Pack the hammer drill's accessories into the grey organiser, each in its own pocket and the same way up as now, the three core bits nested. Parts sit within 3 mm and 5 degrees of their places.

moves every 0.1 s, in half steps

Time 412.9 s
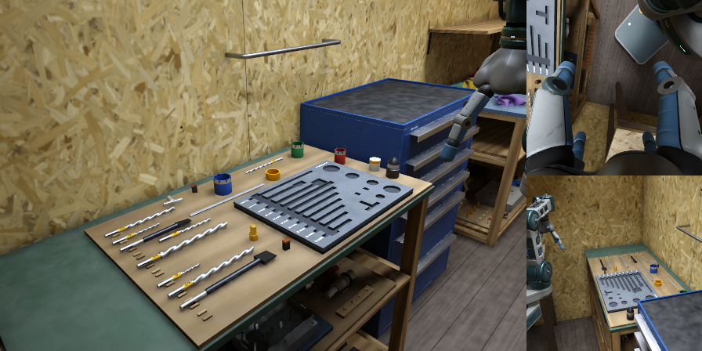C526 R596567399500600500525500403161t500407658i593500658m500593658r407500658e653510436

B538503575
B536503572
B534503568
B531502562
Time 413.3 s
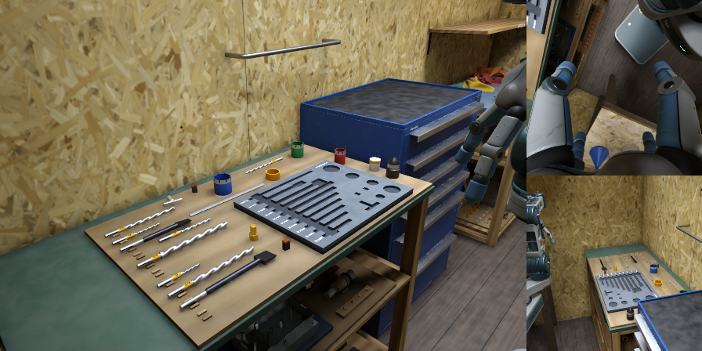C526 R589567370500600500546500411161t500407658i593500658m500593658r407500658e636510419

B528502556
B525502550
B522502543
B518501535
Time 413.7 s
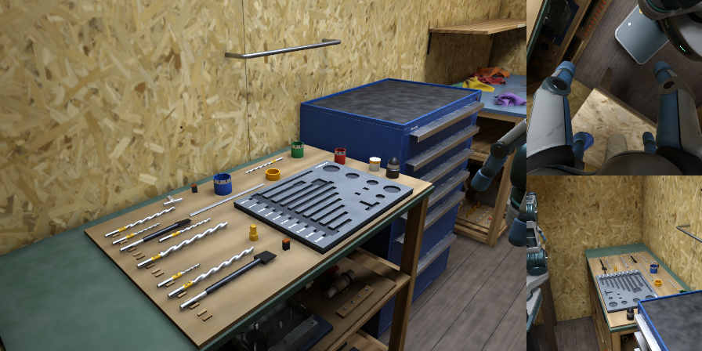C526 R588567352500600500557500418161t500407658i593500658m500593658r407500658e627510404

B514501527
R501500502 B510501520
R499500502 B505501512
B502501503
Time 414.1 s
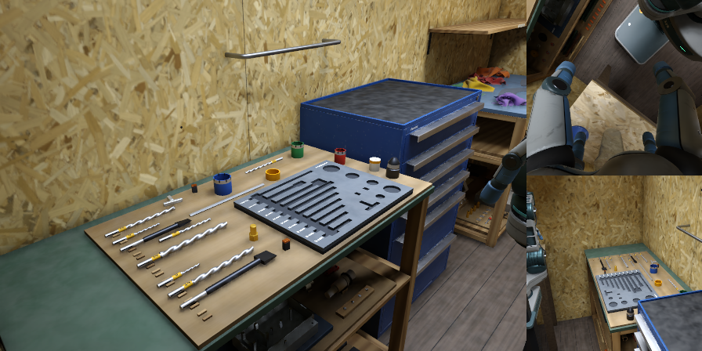C526 R588567344500600500562500422161t500407658i593500658m500593658r407500658e624510398

R501498504 B503501493
B507501480
B512500466
R496502501 B516500453
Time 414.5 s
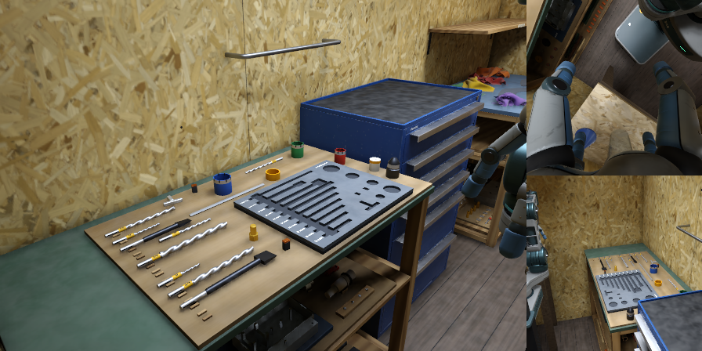C526 R581567348500600500557500418161t500407658i593500658m500593658r407500658e621510399

B519500442
B522499433
B525499425
R499500502 B526498420
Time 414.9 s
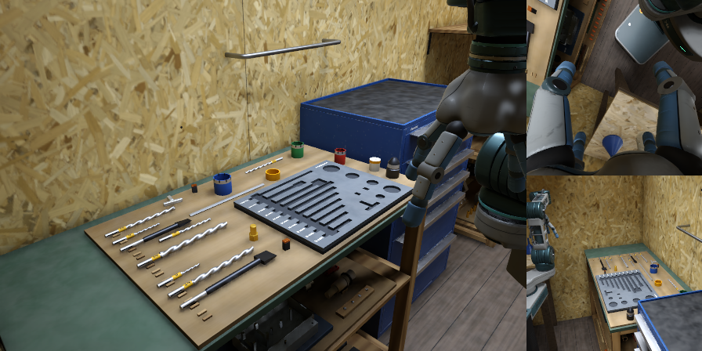C526 R565567359500600500543500410161t500407658i593500658m500593658r407500658e612510404

B527498416
B528498417
B527498420
B525498423
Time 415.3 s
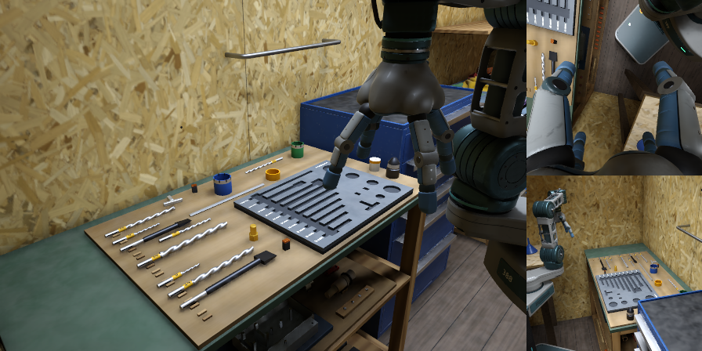C526 R545567383500600500518500402161t500407658i593500658m500593658r407500658e603510413

B523498430
B520498440
B517499451
B513499464
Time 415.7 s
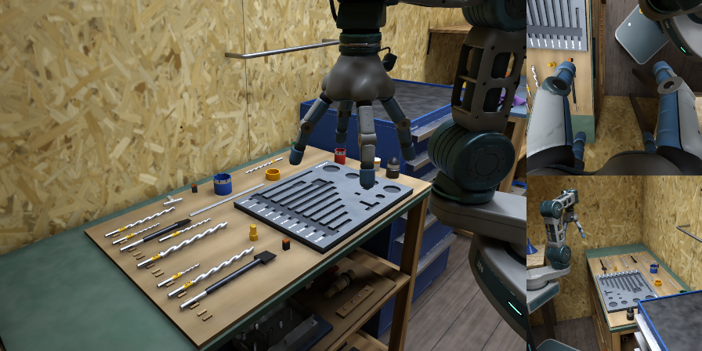C526 R535567400500600500501500400161t500407658i593500658m500593658r407500658e597510421

R501498498 B509499476
B504499489
hold
R501500498
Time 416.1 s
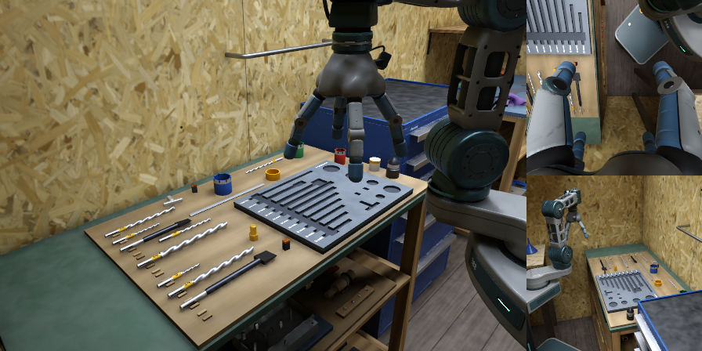C526 R534567404500600500498500400161t500407658i593500658m500593658r407500658e596510423

R499500498
hold
hold
hold
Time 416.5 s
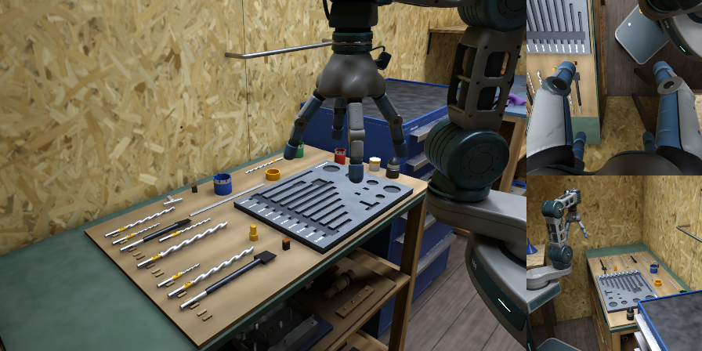C526 R534567403500600500498500400161t500407658i593500658m500593658r407500658e596510422

hold
B501500498
B503500491
B506500480
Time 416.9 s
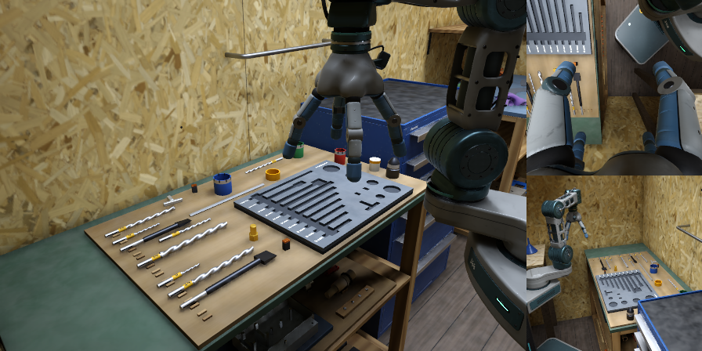C526 R533567405500600500497500400161t500407658i593500658m500593658r407500658e596510423

B510500468
R499500502 B514499458
B518499449
B521499441
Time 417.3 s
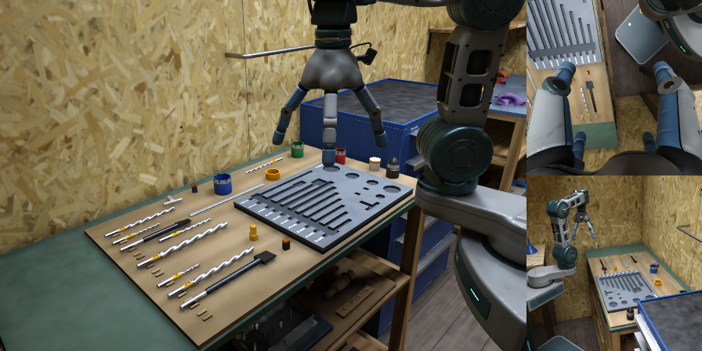C526 R529567421500600500483500401161t500407658i593500658m500593658r407500658e593510429

B523499435
R501500502 B524498429
B525498425
B526498424
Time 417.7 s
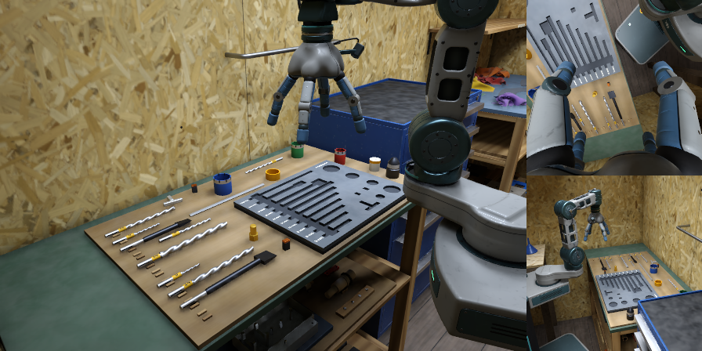C526 R526567447500600500461500408161t500407658i593500658m500593658r407500658e591510440

B527498425
B526498425
B525498428
R502500499 B523498433
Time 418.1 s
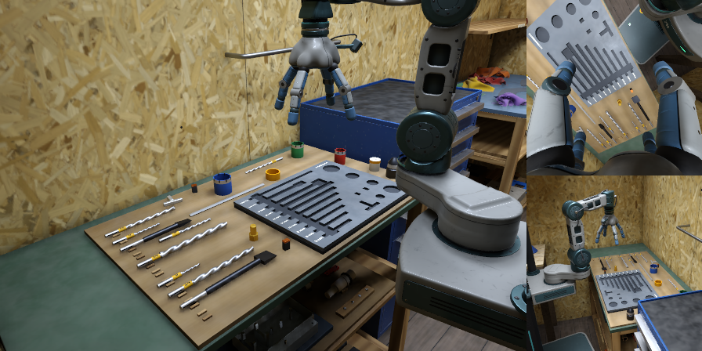C526 R529567474500600500441500419161t500407658i593500658m500593658r407500658e591510453

B521499441
B518499448
B515499456
B511499465
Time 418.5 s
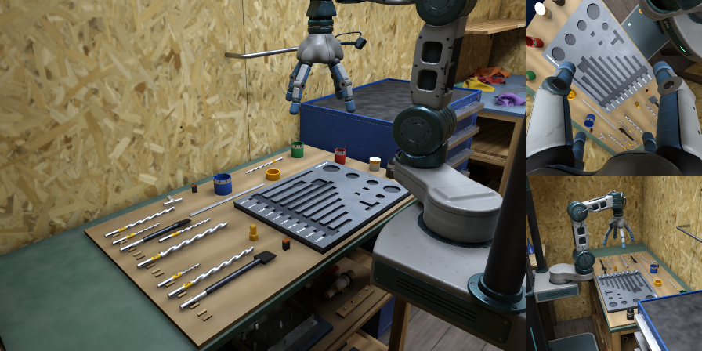C526 R534567490500600500431500428161t500407658i593500658m500593658r407500658e592510462

B508499477
R499498498 B504500488
R498500499
hold
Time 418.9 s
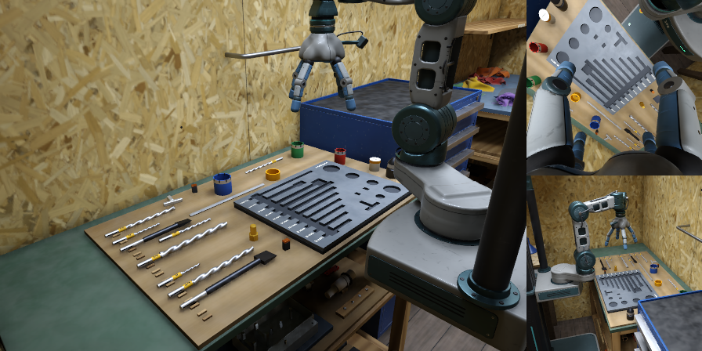C526 R535567495500600500428500431161t500407658i593500658m500593658r407500658e593510464

hold
R500500500
hold
hold
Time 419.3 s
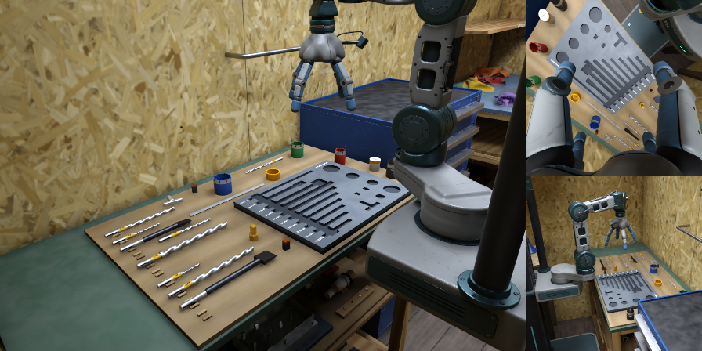C526 R535567494500600500428500431161t500407658i593500658m500593658r407500658e593510464

hold
hold
Re509500504
hold
Re519500507
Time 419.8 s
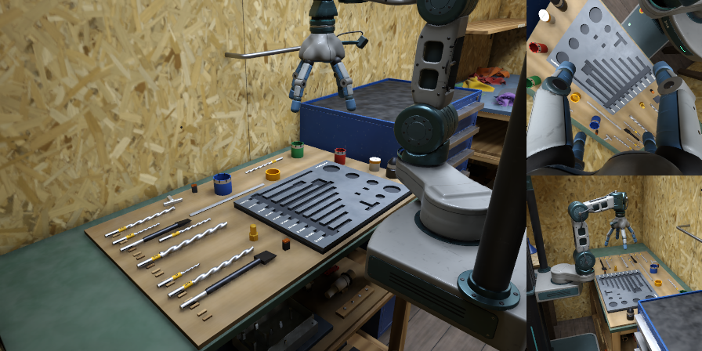C526 R535567494500600500428500431161t500407658i593500658m500593658r407500658e594511464

hold
Re521500507
R494498502t500511500i490500500m500490500r510500500e520498505
R491494505t500512500i488500500m500488500r512500500e516498499
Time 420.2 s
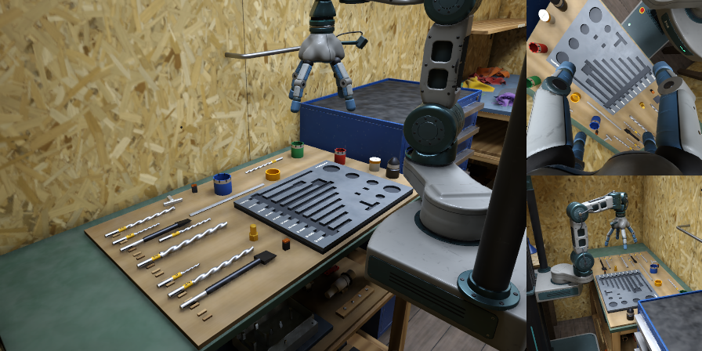C526 R535567495500600500428500431161t500409658i592500658m500592658r408500658e598510466

R491490505t500511500i489500500m500489500r511500500e510500497
R492486502t500510499i490500499m500490499r510500499
R488484503t500511500i489500500m500489500r511500500
R468492513t500511500i489500500m500489500r511500500
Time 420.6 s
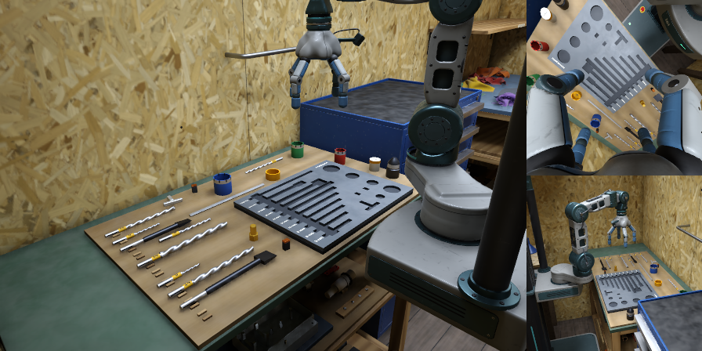C526 R533565495500600500428500431133t500425658i577500658m500577658r423500658e598510466

R448500521t500512500i489500500m500489500r511500500
R431504528t500511500i489500500m500489500r511500500
R420506533t500511500i489500500m500489500r511500500
R407512539t500512500i489500500m500489500r511500500
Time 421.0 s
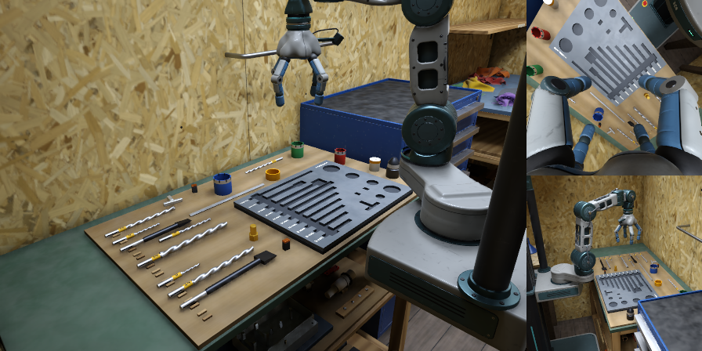C526 R520565501501600500428500431106t500439658i564500658m500564658r436500658e583511470

R396518544t500512500i489500500m500489500r511500500
R390528546t500512500i488500500m500488500r512500500
R390538546t500505500i488500500m500488500r512500500
R392548545t500505500i494500500m500494500r506500500
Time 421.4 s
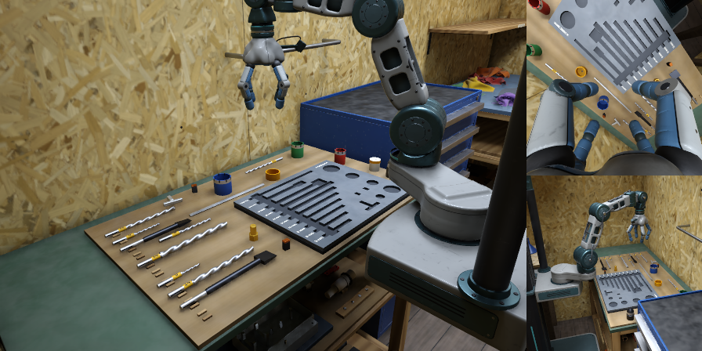C526 R497571510501600499428500431080t500452658i551500658m500551658r449500658e560518478

R396560544t500503500i494500500m500494500r506500500
R405572539t500504499i496500499m500496499r504500499
R415584537t500508498i488500497m500488497r512500497
R428596531t500501500i498500500m500498500r502500500e434548517
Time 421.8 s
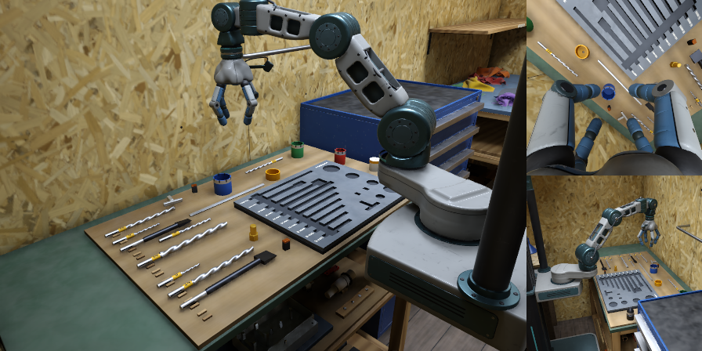C526 R477585519501600499428500431068t500457657i544500657m500544657r456500657e539530484

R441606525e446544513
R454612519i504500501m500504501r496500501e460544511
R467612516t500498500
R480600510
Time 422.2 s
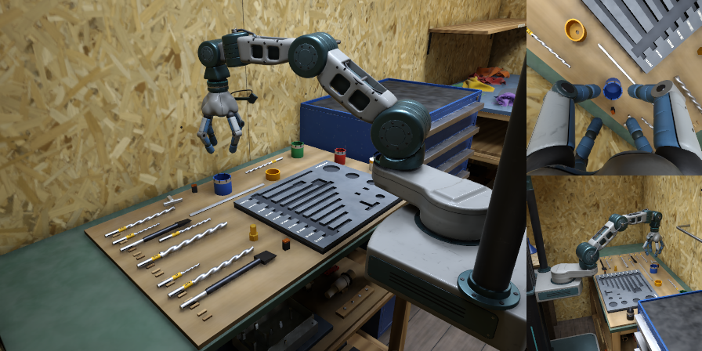C526 R467609523501600499428500431069t500456657i544500657m500544657r456500657e529540487

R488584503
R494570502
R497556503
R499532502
